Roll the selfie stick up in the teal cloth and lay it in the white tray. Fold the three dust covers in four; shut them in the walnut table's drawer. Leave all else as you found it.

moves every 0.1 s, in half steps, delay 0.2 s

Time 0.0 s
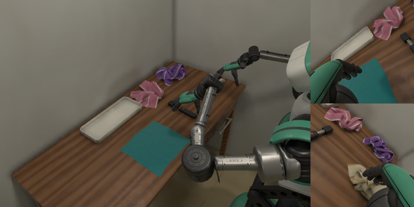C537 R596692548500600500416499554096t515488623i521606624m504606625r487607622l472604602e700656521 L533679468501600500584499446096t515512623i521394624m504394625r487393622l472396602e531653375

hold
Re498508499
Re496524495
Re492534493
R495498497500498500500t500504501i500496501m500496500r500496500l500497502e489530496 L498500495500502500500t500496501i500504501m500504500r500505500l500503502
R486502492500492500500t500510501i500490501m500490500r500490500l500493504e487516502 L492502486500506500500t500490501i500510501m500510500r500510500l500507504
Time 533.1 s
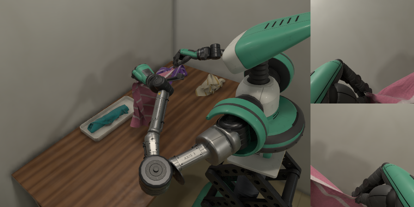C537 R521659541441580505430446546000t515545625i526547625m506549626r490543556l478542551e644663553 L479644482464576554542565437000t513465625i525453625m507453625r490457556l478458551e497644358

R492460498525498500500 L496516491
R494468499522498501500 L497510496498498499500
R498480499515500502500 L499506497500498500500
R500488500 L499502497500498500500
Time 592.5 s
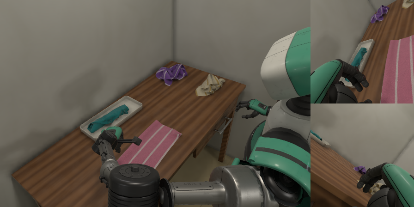C537 R608714505446575539440434544034t515522625i524571625m506572625r490540567l479539560e667614478 L460681419499598518504518402022t515472624i524434625m506434626r490460566l479461560e489600317

R500498500 Le499502502
hold
hold
hold
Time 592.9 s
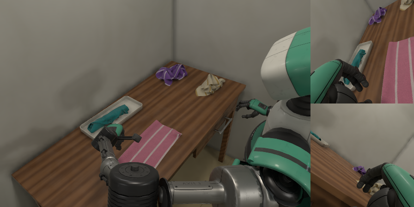C537 R608714505446574540440433544034t515522625i524571625m506572625r490540567l479539560e667614478 L460680420500598517502517402022t515472624i524434625m506434626r490460566l479461560e489601318

R500508500e495508504 L503508499e496532486
R500522500e488520509 L503524499e492576473
R501538498e482534511 L499542497498500499500e492608470
R498548499e481546513 L496552500e493620475
R499554502500500500500e479552513 L496556500e497618480
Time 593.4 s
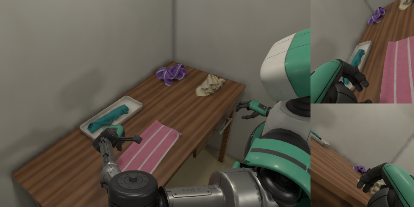C537 R609716505446574540440433544034t515522625i524571625m506572625r490540567l479539560e665616480 L461682420499598518502518402022t515472624i524434625m506434626r490460566l479461560e488608316

R502548501e481546513 L498548499e499596486
R503540499e485538510 L500538500e499582490
R500534500e488536509 L502534501e498578492
R500538500e486538508 L500538500e500584491
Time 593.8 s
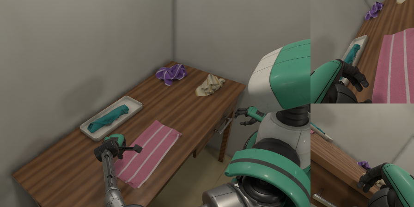C537 R608728505447575540440434545034t515522625i524571625m506572625r490540567l479539560e661627483 L460695420500599517502517401022t515472624i524434625m506434626r490460566l479461560e487633311

R498534499e485534510 L500532500e502586492
R497520501e485522510 L500516500e501578494
R499504502 L500500500502500501500e504550497
Le503520499
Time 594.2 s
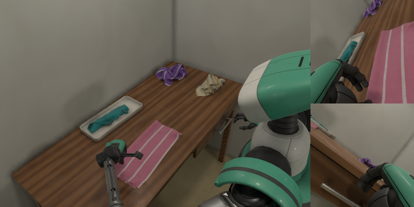C537 R608736505447575540440434544034t515522625i524571625m506572625r490540567l479539560e658635485 L460703420500599517502517401022t515472624i524434625m506434626r490460566l479461560e487651310

hold
hold
hold
R494506503501500503500 L500502500
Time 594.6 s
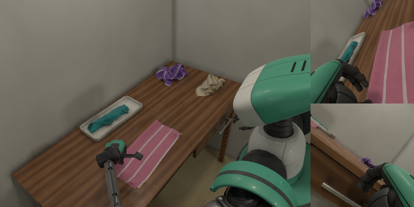C537 R608736505447575540440433544034t515522625i524571625m506572625r490540567l479539560e657636485 L460702420499598518502518402022t515472624i524434625m506434626r490460566l479461560e488657309

R489510508503500504500
R482514515504500505500
R478520519504500505500
R477522521504500505500
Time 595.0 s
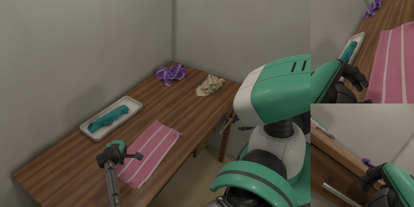C537 R607737506445573540441432544034t515522625i524571625m506572625r490540567l479539560e657638485 L460702420499598518502518402022t515472624i524434625m506434626r490460566l479461560e488657309

R476522519503502504500
R477520517503502504500
R482520515
R486518513
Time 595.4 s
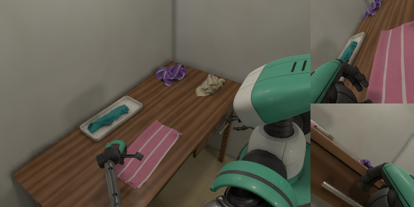C537 R602742510443570543444429542034t515522625i524571625m506572625r490540567l479539560e656644486 L460702420499598518502518402022t515472624i524434625m506434626r490460566l479461560e488657309

R485516510
R486514508
R490512506
R495508504
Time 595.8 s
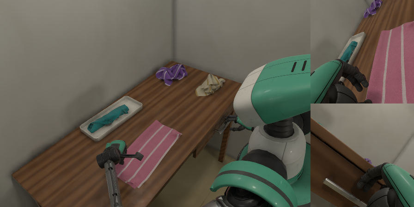C537 R598746513442569543445428542034t515522625i524571625m506572625r490540567l479539560e655649486 L460702420499598518502518402022t515472624i524434625m506434626r490460566l479461560e488657309

hold
R500502500
R500500500
hold
